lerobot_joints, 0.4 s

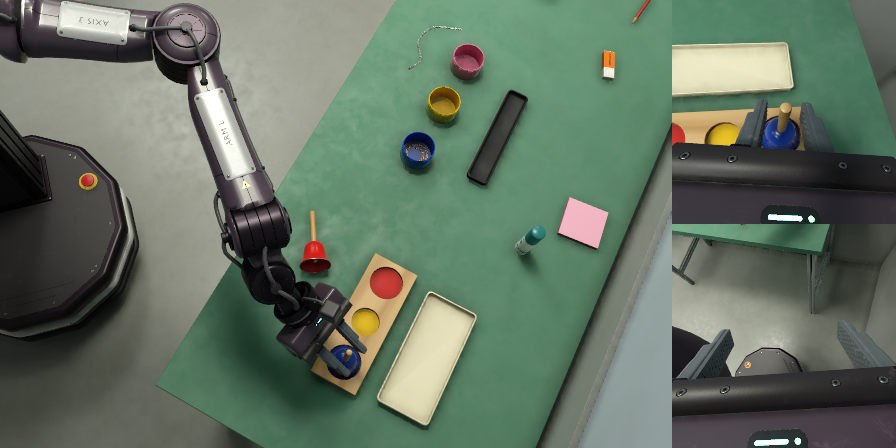R joints 108 50 -46 135 -76 34 -45, 303 -17 1189, 19 65 -73, 91 -39 -12, 110. L joints 61 76 -68 74 -35 -29 -71, 621 638 885, 62 46 -64, 60 -80 0, 34. Torso joints 655. Camera 750 502 1989, -30 15 -94, 28 96 6
{"right_j1.pos": 108.0, "right_j2.pos": 50.5, "right_j3.pos": -45.8, "right_j4.pos": 135.4, "right_j5.pos": -75.8, "right_j6.pos": 33.7, "right_j7.pos": -45.4, "right_grip.pos": 100, "left_j1.pos": 60.7, "left_j2.pos": 75.6, "left_j3.pos": -68.4, "left_j4.pos": 74.3, "left_j5.pos": -34.5, "left_j6.pos": -28.7, "left_j7.pos": -70.6, "left_grip.pos": 31, "t1.pos": 654.8}

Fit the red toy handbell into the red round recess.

{"right_j1.pos": 108.0, "right_j2.pos": 50.6, "right_j3.pos": -45.7, "right_j4.pos": 135.5, "right_j5.pos": -75.8, "right_j6.pos": 33.8, "right_j7.pos": -45.4, "right_grip.pos": 100, "left_j1.pos": 60.9, "left_j2.pos": 77.7, "left_j3.pos": -67.7, "left_j4.pos": 77.7, "left_j5.pos": -36.3, "left_j6.pos": -29.6, "left_j7.pos": -69.0, "left_grip.pos": 33, "t1.pos": 654.9}
